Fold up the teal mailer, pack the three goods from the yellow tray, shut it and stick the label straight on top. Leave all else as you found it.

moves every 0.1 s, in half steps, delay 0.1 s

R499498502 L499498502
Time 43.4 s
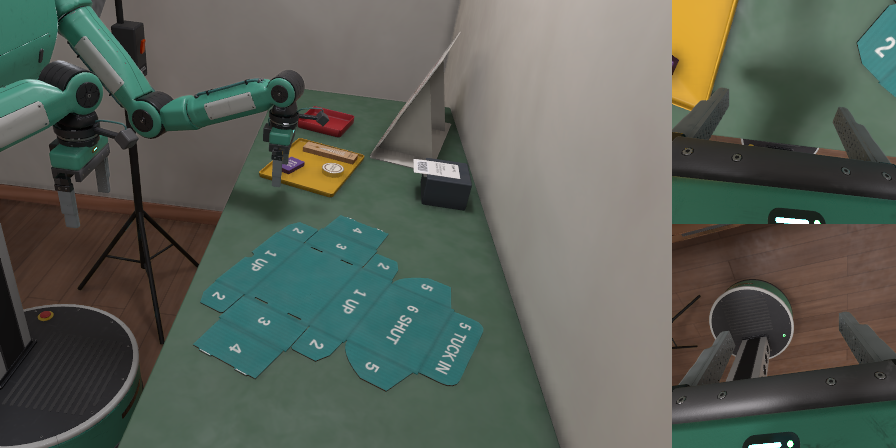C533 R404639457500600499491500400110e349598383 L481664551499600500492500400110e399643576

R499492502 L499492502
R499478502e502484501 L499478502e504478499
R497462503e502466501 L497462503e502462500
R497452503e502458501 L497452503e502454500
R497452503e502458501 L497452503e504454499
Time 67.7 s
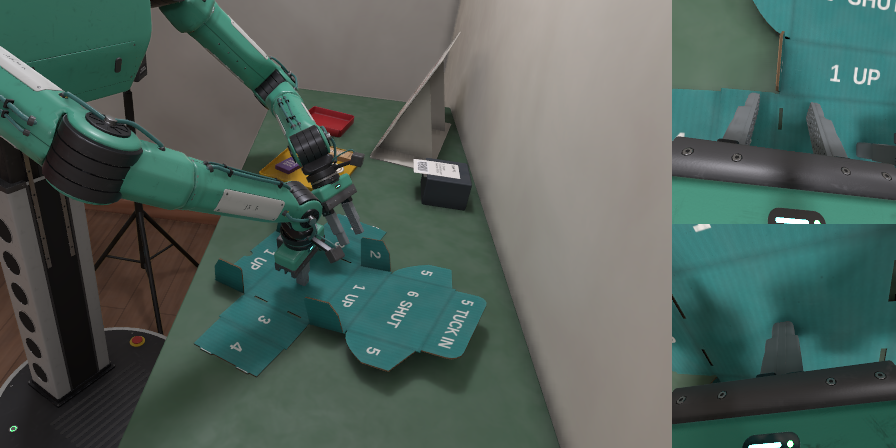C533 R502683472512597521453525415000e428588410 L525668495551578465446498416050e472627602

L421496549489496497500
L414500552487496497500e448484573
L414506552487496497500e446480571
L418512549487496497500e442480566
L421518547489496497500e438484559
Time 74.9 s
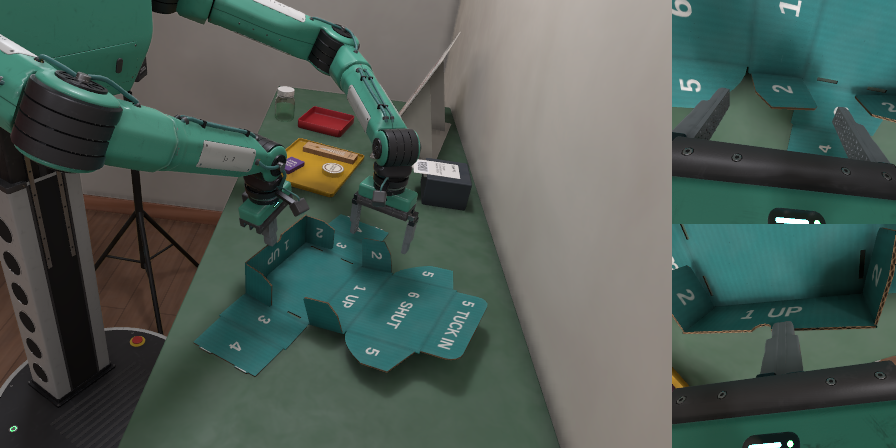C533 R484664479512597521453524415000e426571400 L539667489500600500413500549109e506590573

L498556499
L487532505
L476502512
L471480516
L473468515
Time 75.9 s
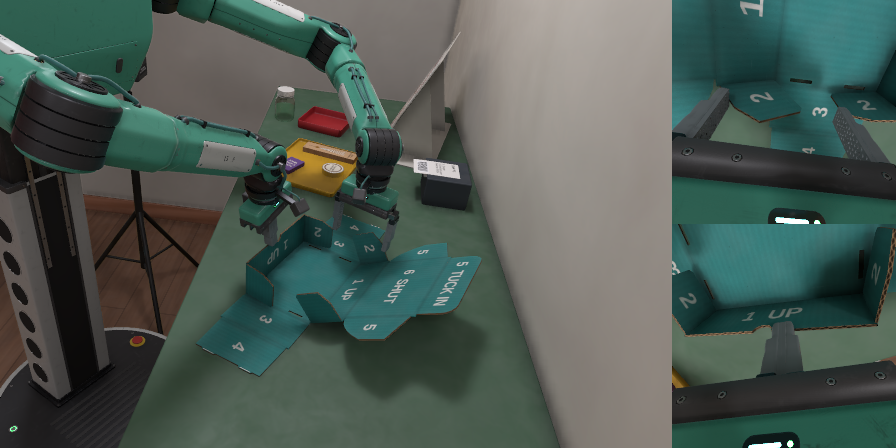C533 R484664479512597521453524415000e426571400 L529667494497600502413496550109e505591580

L463492517503500503494
L463498517
L461504518501500504495e498496515
L463510517
L467512516503500503495
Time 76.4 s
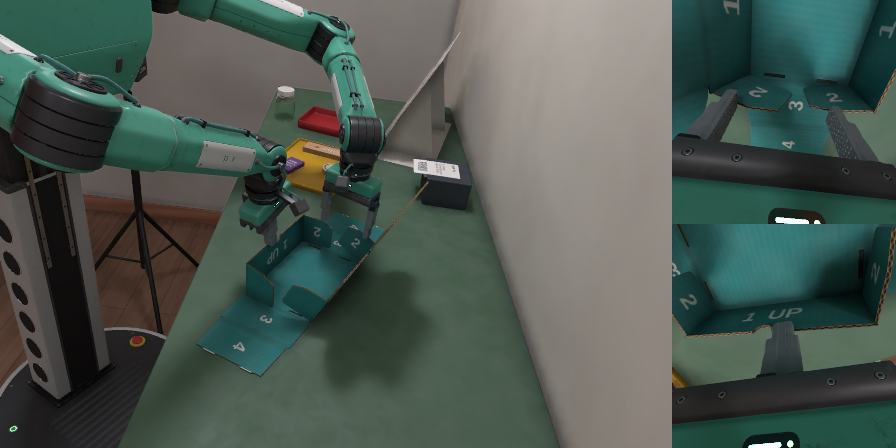C533 R484664479512597521453524415000e426571400 L520664499497600501413497549094e504589586

L478516510502500500500
L491516504497500495474
L496518501497500497500
L498514500
hold
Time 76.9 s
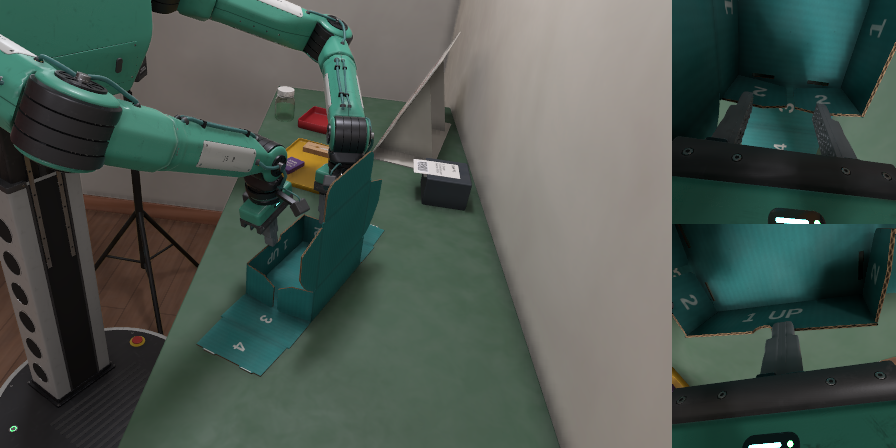C533 R484664478512597521453524415000e426571400 L517666500501600500413501549063e503589590

hold
R491488473 L498512500
R484466442502498500500
R477472407504498499500e445478427
R469492386506498499540e431488420
R469506378506500499540e423498422
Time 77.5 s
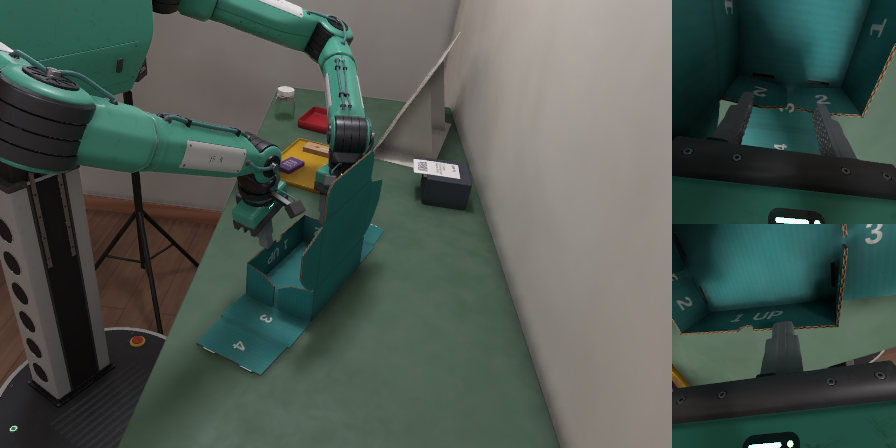C533 R481660467513597522454525415000e419568390 L517666500501600499413501549063e503589590

R470508380505500497540e418504428
R470506382503498497531e418504436
R470506382504498499500e418508444
R470508380504498499500e420510452 L500512506
R469510378503498497500e421510458 L503512514
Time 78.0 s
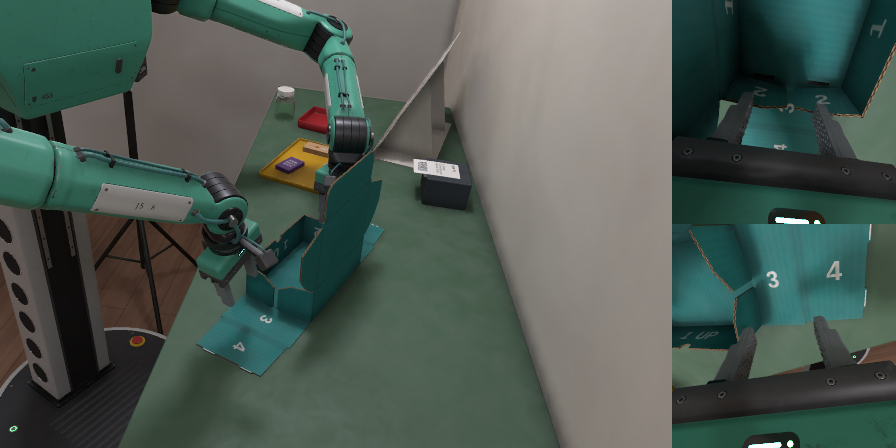C533 R473661434514595527455530416060e397568371 L517666500501600500413501549063e503589590

R471520384503500497500e428516467 L504512517
R474536397504500499500e441528478 L506512517
R483568432502500500500e474546496 L506512517
R493588471e505554511 L506512517
R499564494e511536512
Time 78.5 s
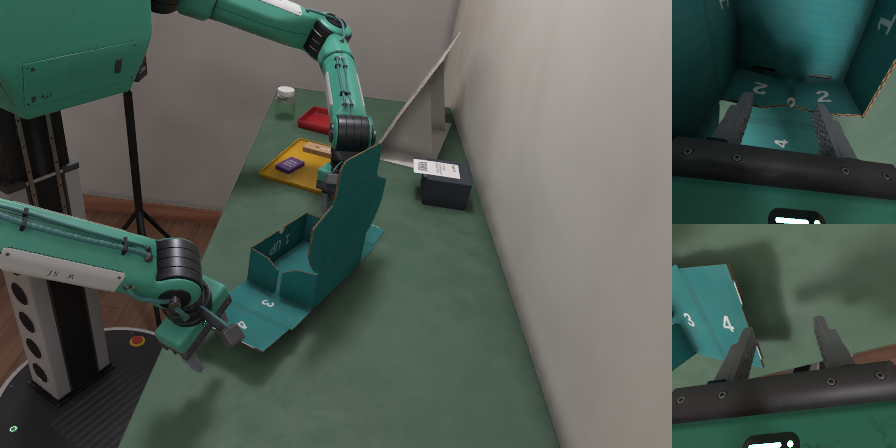C533 R466671405516594530456534417060e380574363 L519666503501600499413501550063e502588592

R500520502500500498500e510512506 L500510508
Re502504501
hold
hold
hold
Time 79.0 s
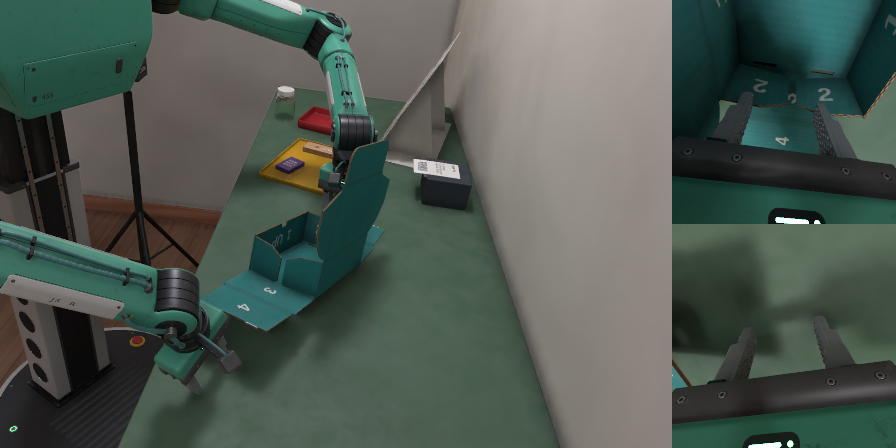C533 R466679404516594530457534417060e381579364 L520666504501600499413501549063e502588593

hold
R500498502
R502498501
hold
hold
hold
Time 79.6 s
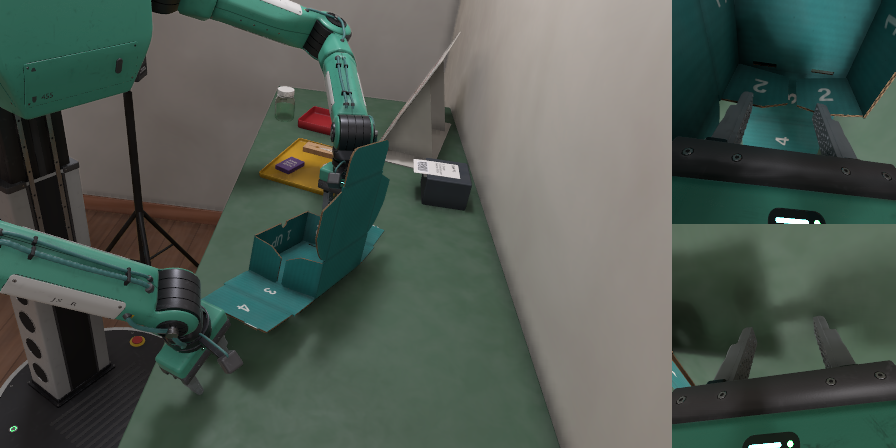C533 R467679404516594530457534417060e381579364 L520666504501600499413501549063e502588593

R509500520
R518498539 L497508503
R515490535 L493508498
R510478524 L490510492
R510460522497500503500e522472505 L488510486
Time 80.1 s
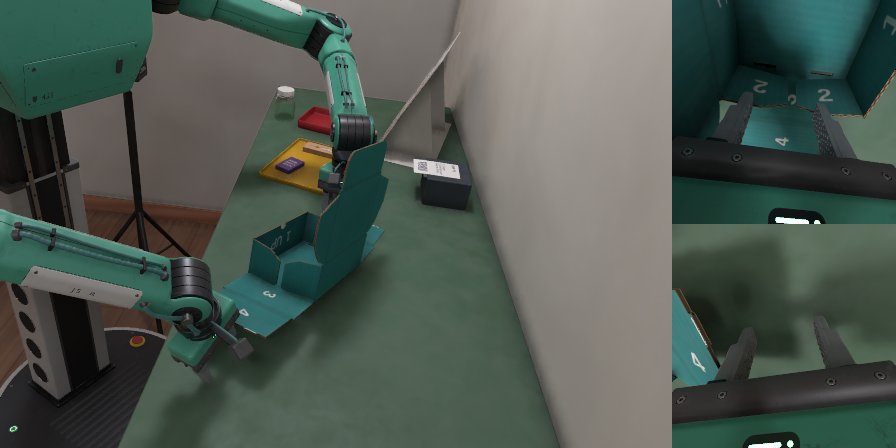C533 R470678410516594530457534417060e384579366 L519666504501600499413501549063e502588593

R514444530491500504500e533458508 L488510484
R517432535482498511500e549440516 L489512488
R518426539473498515500 L489512490
R524426548469500516500
R528436553471500516500
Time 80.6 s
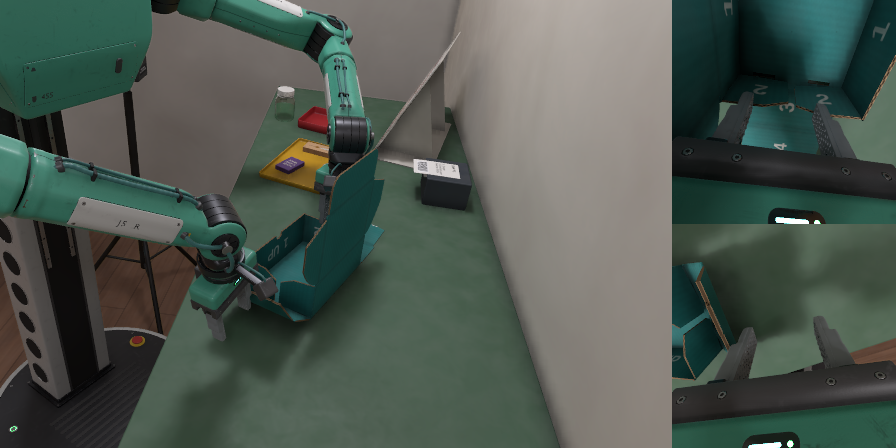C533 R474661419508599515455517412060e395566369 L517666500501600500413501549063e503589590

R530446561478500512500
R533460566485500508500e573470562
R534474570493500504500
R536486571 L496514501
R533502568
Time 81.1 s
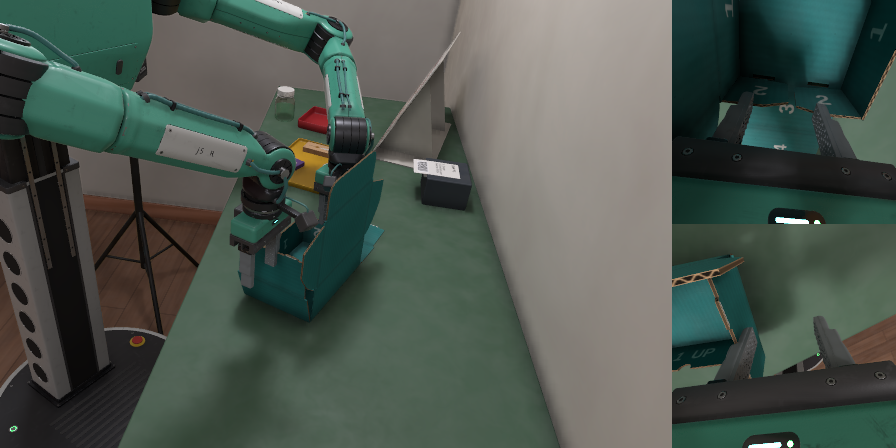C533 R483650436500600500454500411060e414555384 L517666500500600500413501549063e503590589

R533518566500500500500
R531534556497500497500e544524551
R525544541496500491500e533522543 Le499504494
R521550526492500484500
R519550512488500478500
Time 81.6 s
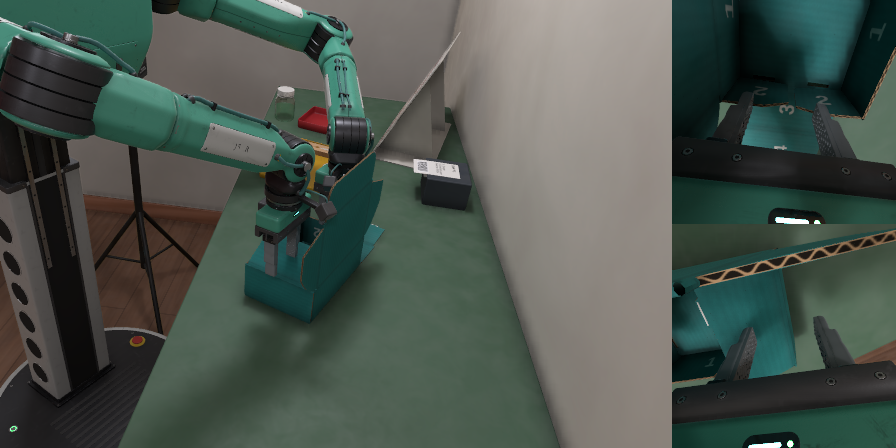C533 R492657452505600497454500411060e425560397 L517666500500600499413501549063e503589589

R515550500485500473500
R511550493484500471506
R506552482484500471500
R502554475485500473500e496540499
R500550482487500483500e494556500
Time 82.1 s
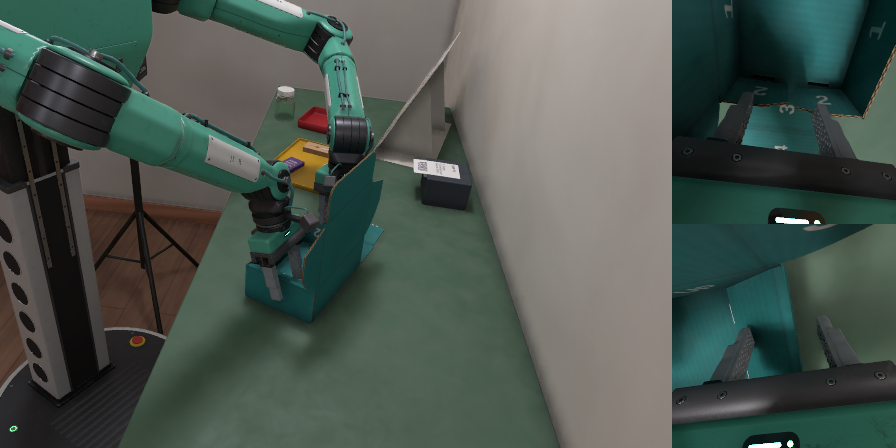C533 R495671450529594484454499411066e428565402 L517666500500600499413501549063e503589589

R500544490488500493500
R499528494484500502500
R497510497482500509500
R495500497487500507500
hold
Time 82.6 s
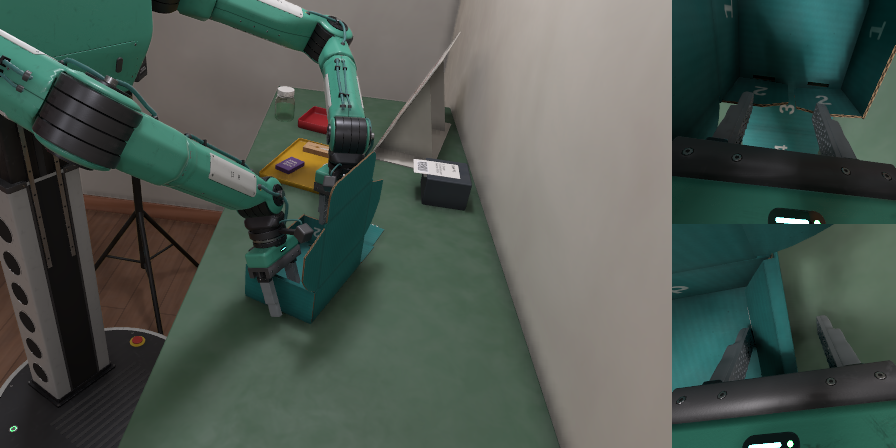C533 R495679449531591472455489412066e430573406 L517666500500600499413501549063e503589589

hold
R498498499500500500460
R498498499500500500460
R498498499500500500460
R497500495498500500460
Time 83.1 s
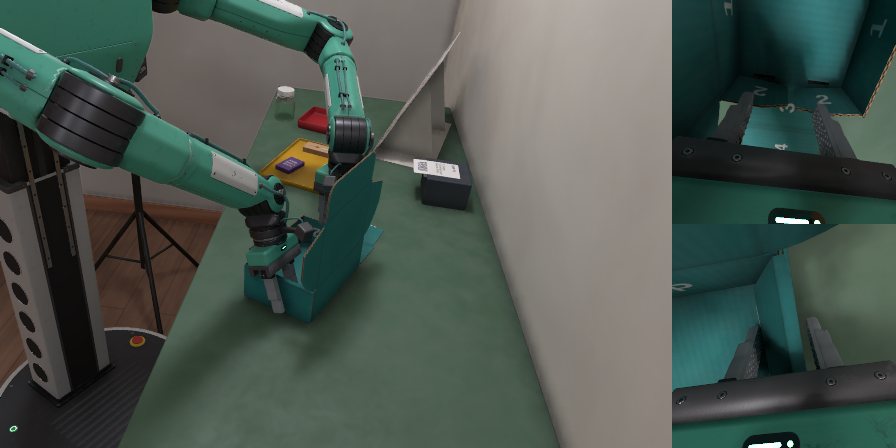C533 R495679449531591472455488412037e430573407 L517666500500600499413501550063e503589589

R497502495499500502490
R500502500499500502490
R500504500497502503493
R500498500502502500480
R498502500507502496500
